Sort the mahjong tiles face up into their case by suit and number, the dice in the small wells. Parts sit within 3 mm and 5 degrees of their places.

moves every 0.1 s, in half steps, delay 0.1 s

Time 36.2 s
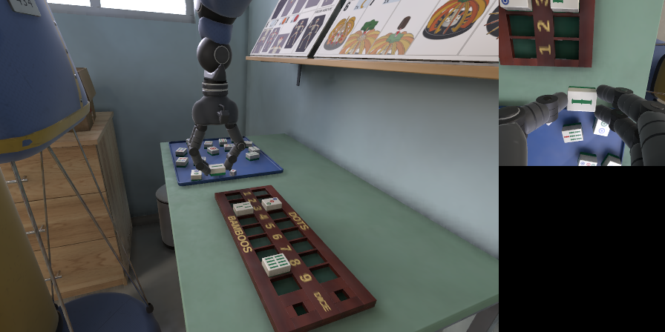C523 R483564400500600500405500469036t500470676i515529678m485528678e528436312

R546500446499496498500e484502413
R534504459e488506432
R522514474497498499500e495514457
R511524487e500522479
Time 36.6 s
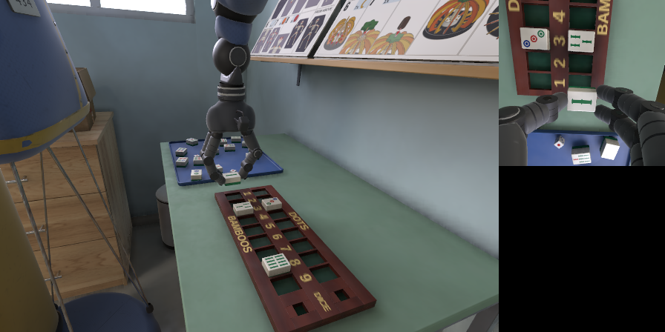C523 R491565391500600501406500467036t500470676i515529678m485528678e526436300

R503530496e504524491
R500526500e504522498
R498516501e503514496
hold
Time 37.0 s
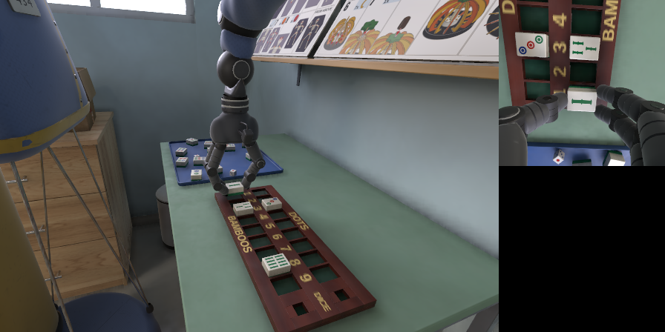C523 R492571390500600499406500467036t500470676i515529678m485528678e526441299

hold
hold
R497500504
R497504504
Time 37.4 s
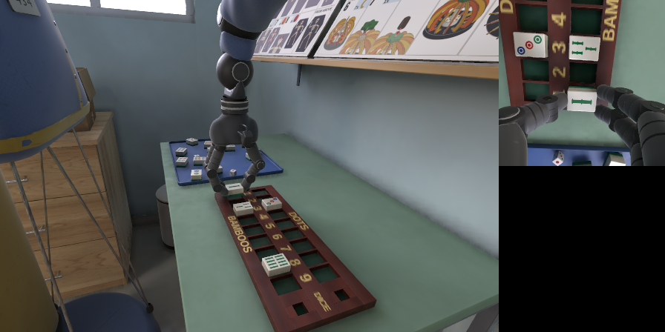C523 R492572390500600500406500467036t500470676i515529678m485528678e527441299

R496506502
R498506501
R498504501502500499500
R496504502
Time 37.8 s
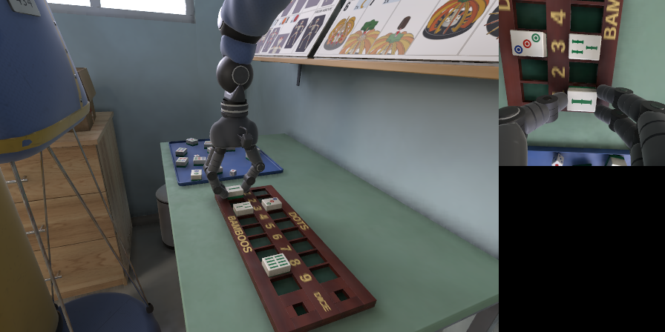C523 R492573390500600499406500467036t500470676i515529678m485528678e527442299

R496502502
hold
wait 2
Rt500503499i500498499m500498499
Rt500499500i500499500m500499500
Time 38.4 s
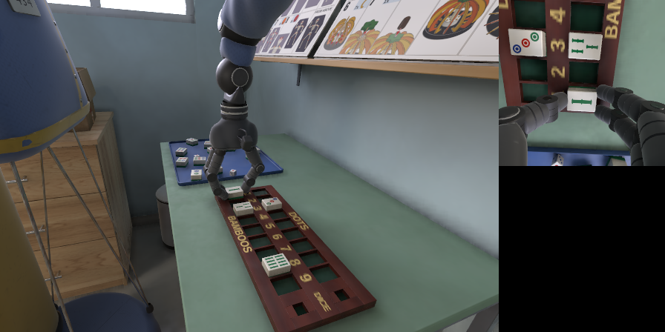C523 R492574390500600500406500467037t500470676i515529678m485529678e527443299

Rt500498500i500502500m500502500
Rt500497500i500503500m500503500
Rt500497500i500504500m500504500
Rt500495500i500506500m500506500
hold
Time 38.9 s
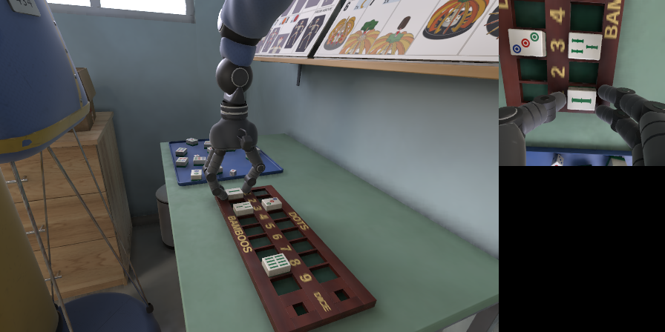C523 R492574390500600500406500467043t500466677i515532678m485532678e527443299

hold
hold
hold
R498490501
R498476501
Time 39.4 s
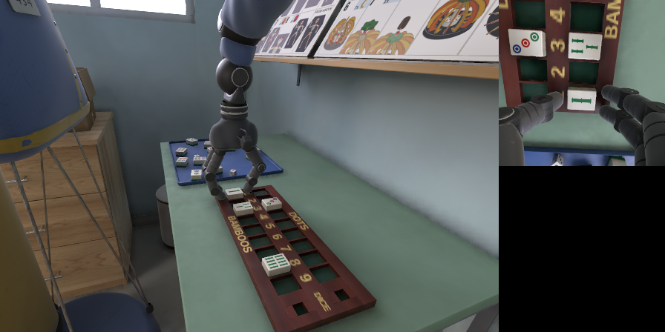C523 R492573390500600500406500467051t500463677i515536678m485536678e527443299

R495468503500496500500
R492466507500492500500
R488470511498486501500
R484476516498480501500
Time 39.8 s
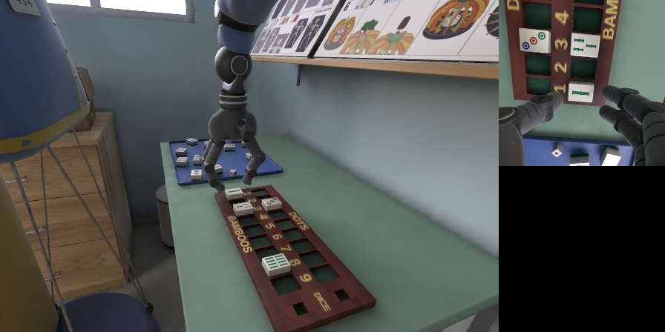C523 R491568391500600500407500463051t500463677i515536678m485536678e526440298

R477484521500472500500e502486524
R473492526500466500500
R471496527500464500500
R471498527500464500500
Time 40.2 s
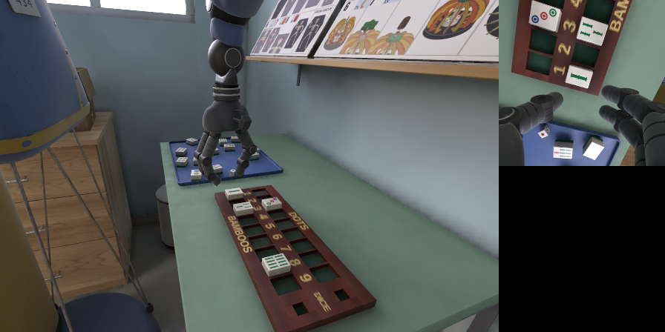C523 R486565396500600500419500441051t500463677i515536678m485536678e527436307

R471498527500464500500
R471498527500464500500
R470498528500464500500e504496541
R470498525500464500500
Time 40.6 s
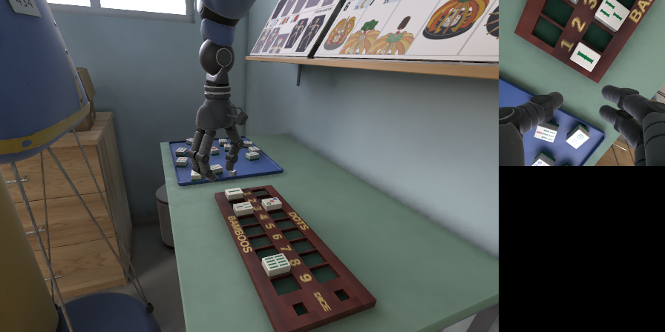C523 R481565401500600500435500424051t500463677i515536678m485536678e528436314

R471498527500464500500
R470498528500462500500
R471498527500462500500
R471498527500464500500
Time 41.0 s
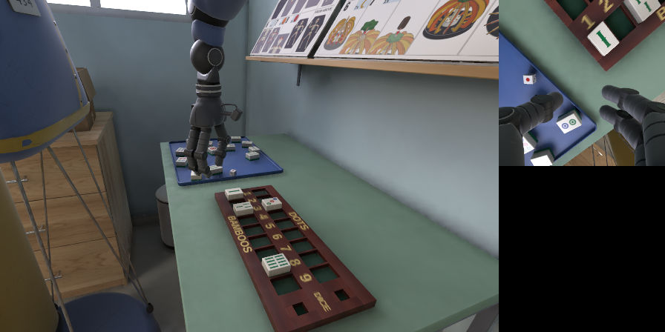C523 R475565406500600500459500409051t500463677i515536678m485536678e529436324

R471498527500464500500
R470498528500464500500
R471498527500464500500e499496539
R471498527500464500500
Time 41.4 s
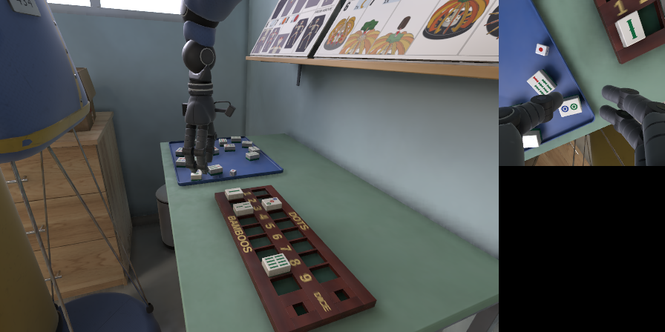C523 R469565412500600500488500401051t500463677i515536678m485536678e529435336

R472504524500466500500
R476518522500470500500
R480524518500478500500
R486522512500486500500
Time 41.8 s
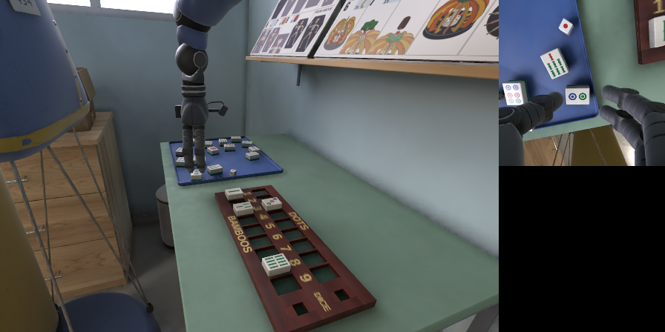C523 R465568417500600500509500400051t500463677i515536678m485536678e529436343

R492514507500492500500
hold
hold
hold
R496514502t500505500i500495500m500495500
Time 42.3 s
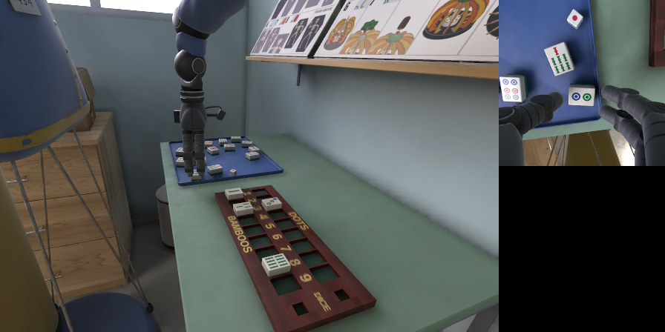C523 R464571418500600500514500401051t500463677i515536678m485536678e529440347

R496528505
R495524516t500505500i500495500m500495500
R495510523t500505500i500495500m500495500
R494502519t500505500i500495500m500495500
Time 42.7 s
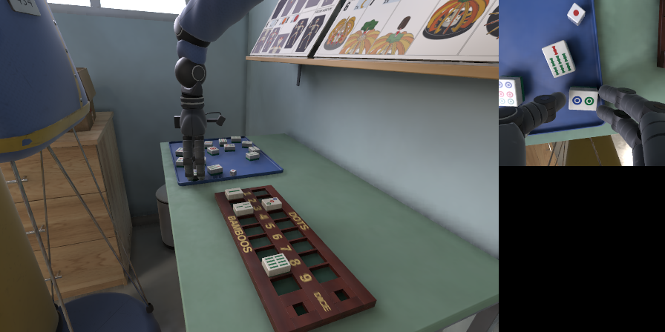C523 R463575419500600499514500401042t500467677i515532678m485532678e530444349

Rt500505500i500495500m500495500
Rt500502499i500499499m500499499
Rt500504499i500497499m500497499
Rt500506498i500496499m500496499
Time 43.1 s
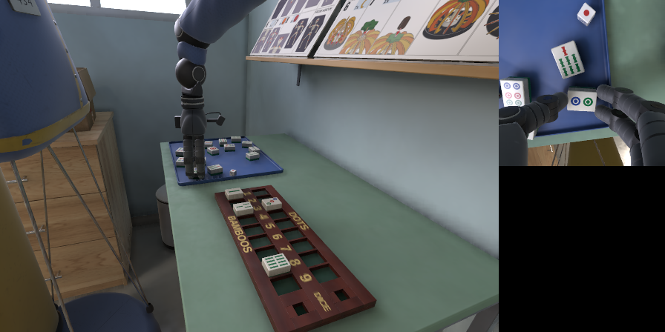C523 R463575421500600500513500401037t500470677i515529678m485529678e529444351

R498496501
R498488501t500506498i500495499m500495499
R498476501
R500464500500502500500e499468482
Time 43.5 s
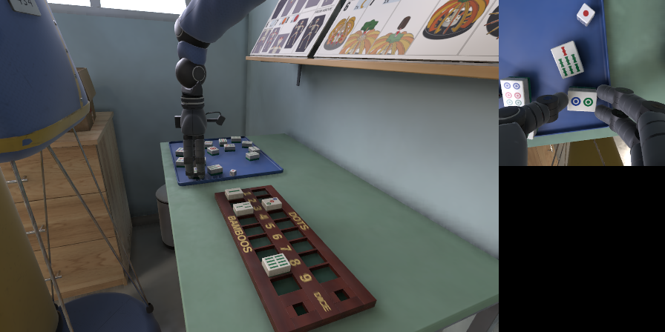C523 R463574421500600500513500401036t500471676i515529678m485529678e529443350

R505458497500504500500e498462476
R511460492500510500500e501468463
R520466487500518500500e502476453
R528478480500526500500e503486446
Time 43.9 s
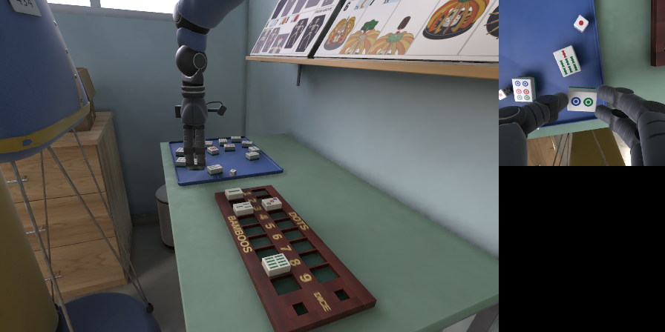C523 R465567420500600500510500400036t500471676i515529678m485529678e529437347

R537486475500530500500e502492440
R542492473500534500500
R541496471500536500500
R543498470499536498500
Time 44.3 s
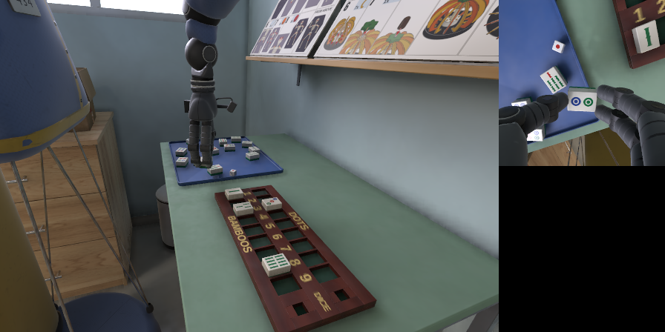C523 R473564414500600500485500401036t500471676i515529678m485529678e529434331

R543498470499534498500
R542496473500534500500
R543496470500536500500
R543498470499536498500e495500441
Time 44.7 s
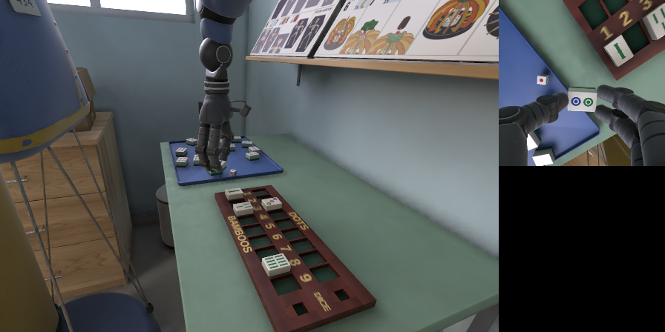C523 R482564408500600500463500407036t500471676i515529678m485529678e529435322

R543498470499536498500e494498447
R544498472499536498500e494500442
R541498471500536500500e491506446
R541498471500536500500
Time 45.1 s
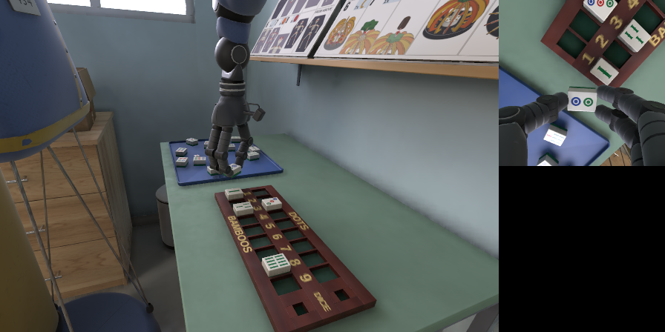C523 R493564401500600500437500423036t500471676i515529678m485529678e527435307

R543496470499536498500
R543498470499536498500
R544496472500534500500
R542496473500534500500
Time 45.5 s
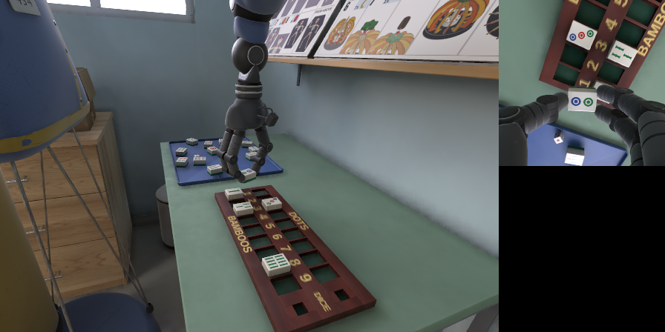C523 R501564395500600500420500440036t500471676i515529678m485529678e526436300

R538498473499532498500
R531500478499526498500e492502464
R524502485500520500500e493504474
R513512491500514500500e497512481
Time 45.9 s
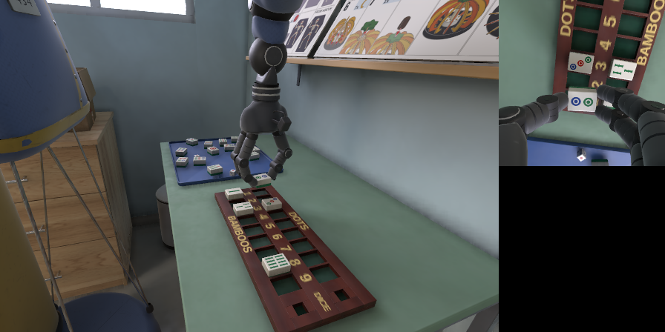C523 R510564389500600500408500461036t500471676i515529678m485529678e523437290

R506524494499508498500e501522490
R504530498499504498500e504524498
R500526500e503520501
R498514501
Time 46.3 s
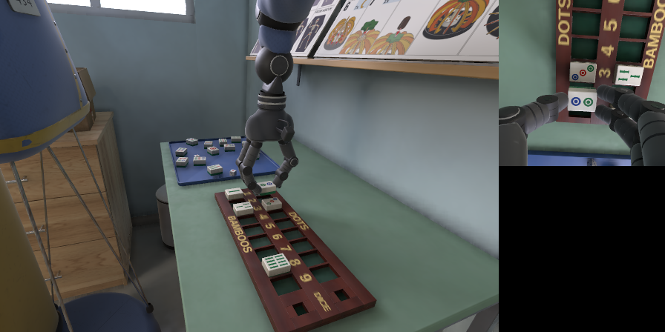C523 R512569387500600500406500466036t500471676i515529678m485529678e524440290

hold
hold
R496498502
hold
hold
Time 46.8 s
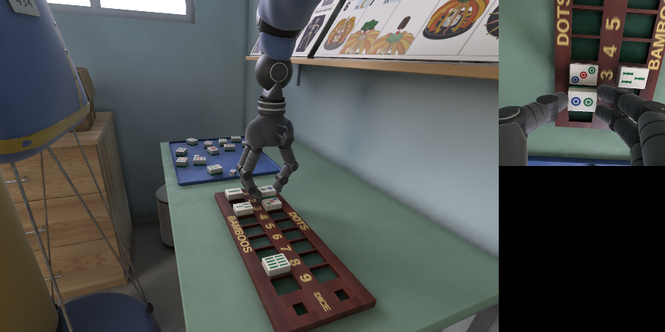C523 R512571387500600500406500466036t500471676i515529678m485529678e524441290

R496502502
R496506502
R496506502
R499506503
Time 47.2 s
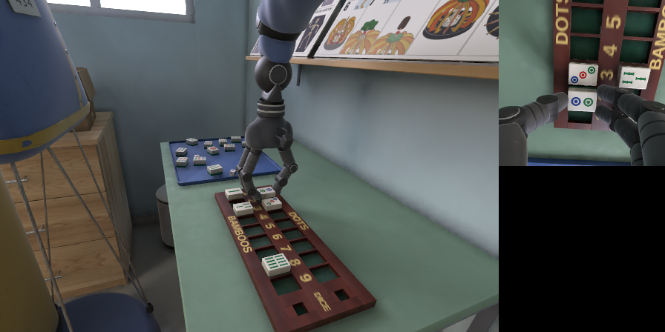C523 R512572387500600500406500466036t500471676i515529678m485529678e524442291

R499506503
R498506501
R498502501500500500500
hold
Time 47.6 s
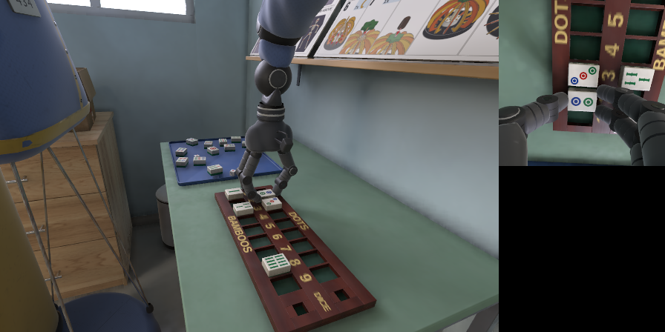C523 R512574387500600500406500466036t500471676i515529678m485529678e525443291

hold
Rt500504499i500496499m500496499
Rt500501500i500499500m500499500
Rt500499500i500501500m500501500
Rt500498500i500502500m500502500
Rt500497500i500504500m500504500
Rt500496500i500505500m500505500
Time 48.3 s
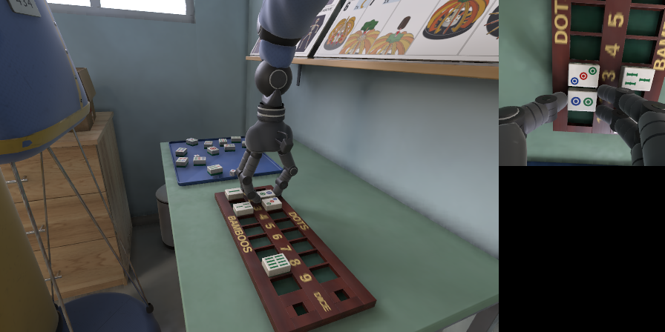C523 R512574388500600500406500466040t500469677i515531678m485531678e525443291

Rt500495500i500505500m500505500
Rt500496500
hold
hold
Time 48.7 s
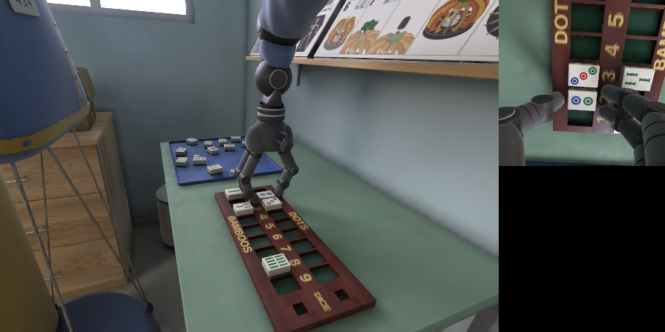C523 R512574388500600500406500466050t500463677i515536678m485536678e525443291

R498494501t500499500
R498484501
R496472502
R488466511500498500500
R478468523
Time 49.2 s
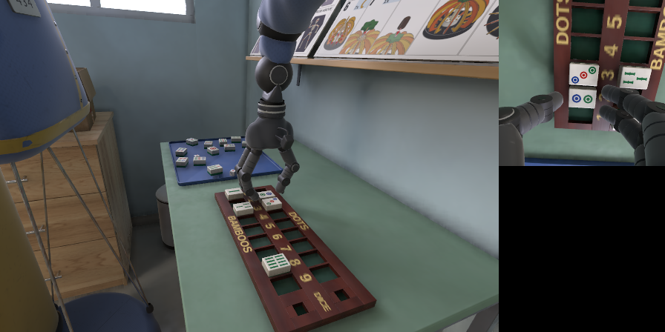C523 R512571388500600500406500466051t500463677i515536678m485536678e524442290

R464474538500496500500e508482539
R452480554500492500500
R441488566498490501500
R433496573498490501500
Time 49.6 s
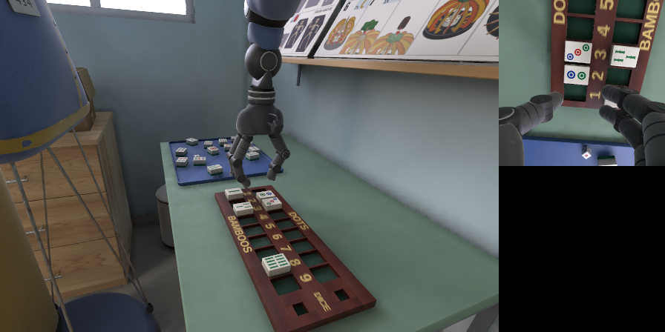C523 R506566395500600500407501463051t500462677i515536678m485536678e526437299

R428498578500490500500
R428498578500490500500e514504597
R430498577500490500500e509502600
R429500575501490502500e503506598
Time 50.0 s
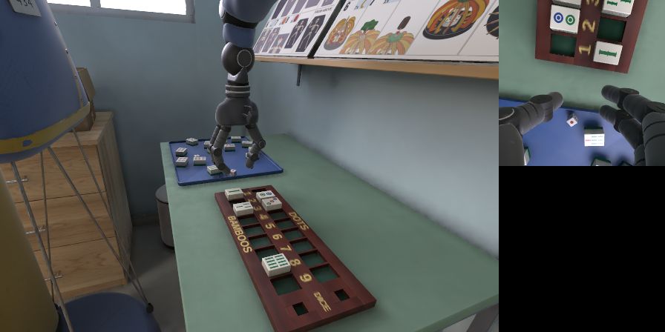C523 R492565411500600500410500456051t500462677i515536678m485536678e529438320

R436510567501492502500
R449518557502492499500
R463522541
R477516524501496502500
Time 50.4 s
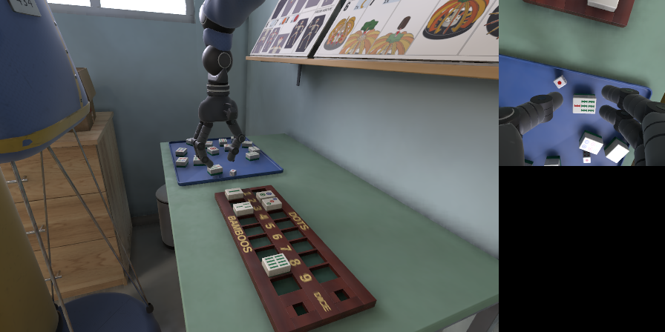C523 R479568425501600500413500450051t500462677i515536678m485536678e530440341

R488508511501498502500
hold
R496498502
hold
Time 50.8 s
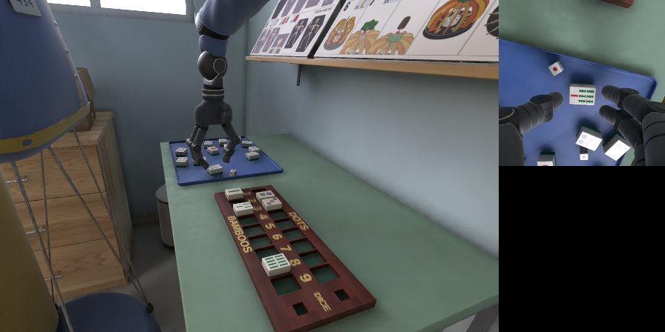C523 R476570428500600500414500449051t500462677i515536678m485536678e530443345

R498502501t500504500i500495500m500495500
R498516501t500505500i500494500m500494500
R498528501t500505500
R497522499t500505500i500494500m500494500
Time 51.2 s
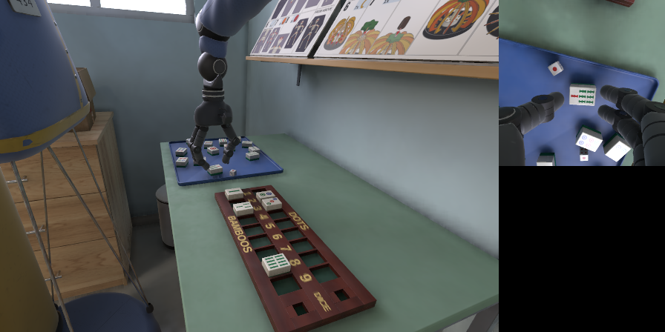C523 R476572428500600500414500449045t500465677i515533678m485533678e530444346

R497510499t500505500i500494500m500494500
Rt500505500i500494500m500494500
R498500501t500502499i500498499m500498499
Rt500505498i500497498m500497498
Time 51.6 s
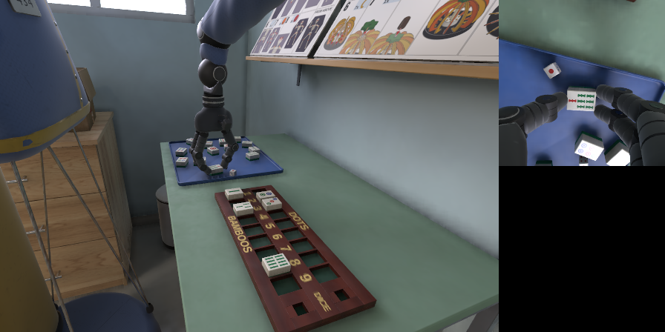C523 R476575428500600500414500449037t500469677i515528679m485528679e530447346

R498498501t500507498i500496498m500496498
R498488501
R498476501
R500464496e499470485
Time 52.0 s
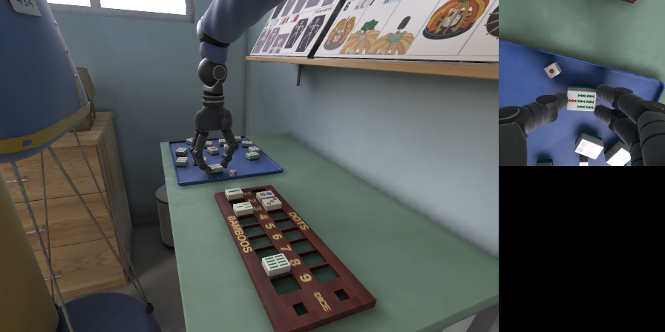C523 R476574428500600500414500449036t500470677i515528678m485528678e530447346

R504458486
R511460469500502500500
R517468452500504500500
R525478432500504500500
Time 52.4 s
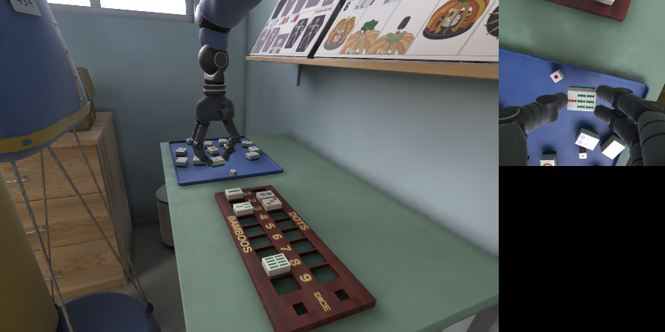C523 R478566423500600501413500450036t500470677i515528678m485528678e530440340

R532486417498506501500e497486394
R533492407498506501500e492490384
R536494403499506498500e487496375
R537498400499506498500e481502369
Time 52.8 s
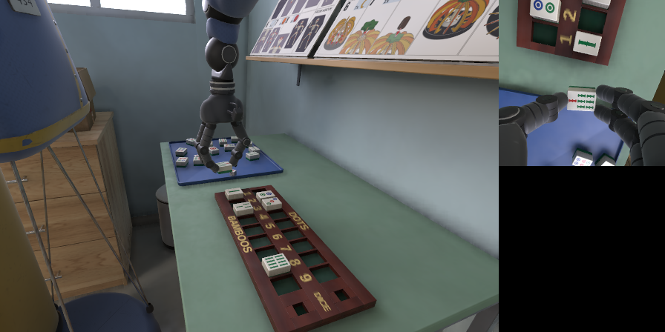C523 R486564402500600501411500454036t500470677i515528678m485528678e528437312

R538496402498506501500e475502370
R537498400498506501500e468504370
R538498402499506498500e462504371
R538498402499506498500e455506374
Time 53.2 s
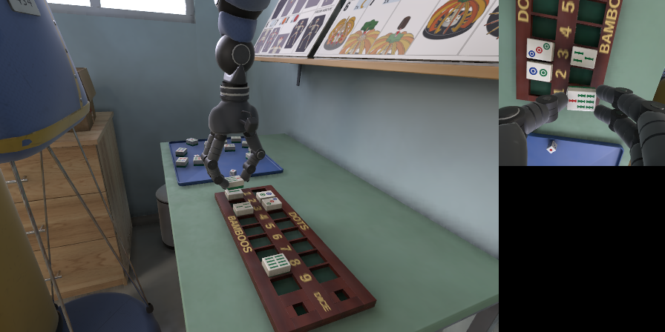C523 R493564383500600501410500457036t500470677i515528678m485528678e524437292

R535498401497506499500e450506379
R535496401498508501500e442508381
R538496402498508501500e438510386
R537498405499506498500e435512394
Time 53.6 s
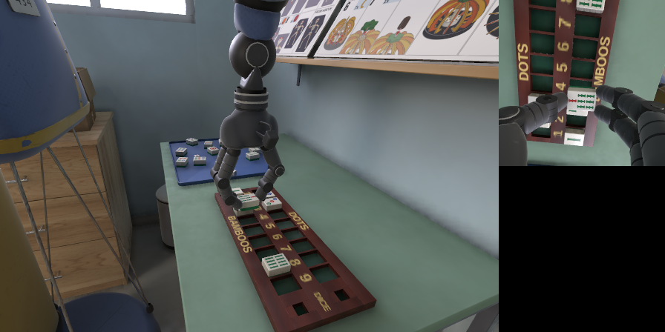C523 R503564359499600501407500463036t500470677i515528678m485528678e510438259

R534498411499504498500e437512405
R528500426499504498500
R521504443497504499500
R512514464
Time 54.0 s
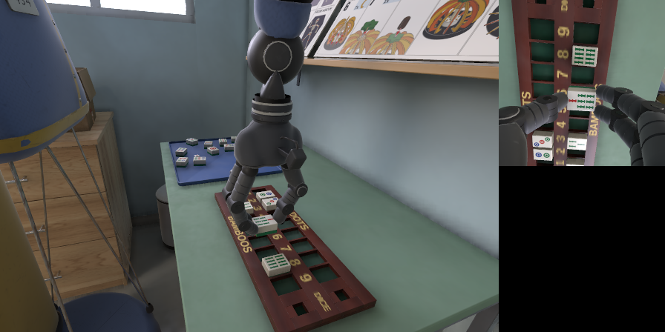C523 R509564344500600501406500465036t500470677i515528678m485528678e500440245

R506524481499502498500
R503530494
R499526498
R498514501
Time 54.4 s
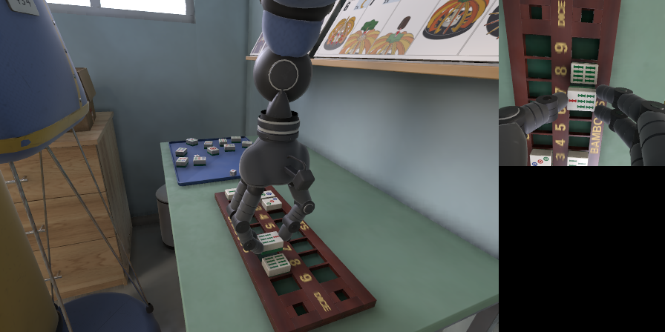C523 R510570340500600500406500466036t500470677i515528678m485528678e497444241

R496502502
hold
hold
R496500502
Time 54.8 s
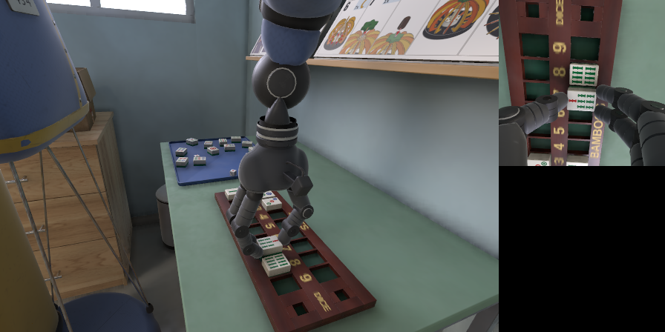C523 R510571340500600500406500466036t500470677i515528678m485528678e498445241

R496504505
R497506504
R497506504
R496506502e499498498
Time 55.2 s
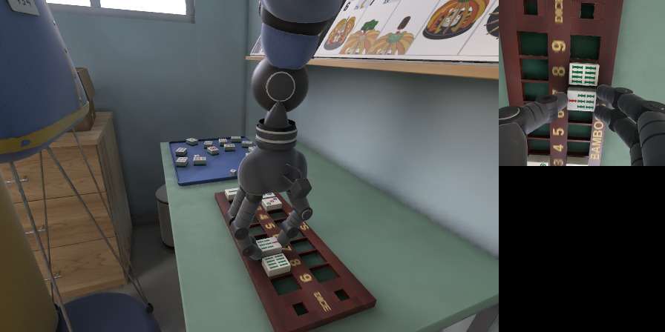C523 R510573340500600500406500466036t500470677i515528678m485528678e498446242

R498506501
hold
hold
hold
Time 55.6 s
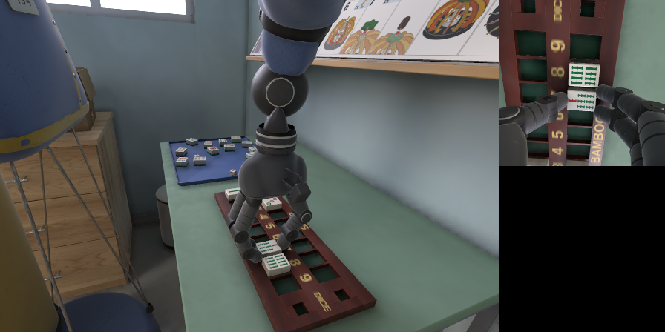C523 R510574340500600500406500466036t500470677i515528678m485528678e499445242

Rt500503499i500498500m500498500
Rt500499500i500499500m500499500
Rt500498500i500502500m500502500
Rt500497500i500503500m500503500
Rt500497500i500504500m500504500
